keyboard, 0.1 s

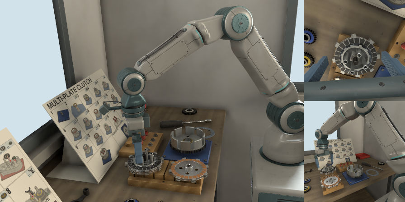R -73 478 845, 1 100 0, -14 0 99, 110. Base. Camera 1402, -2 35 94, 100 6 0

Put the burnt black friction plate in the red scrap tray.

> a2 f5
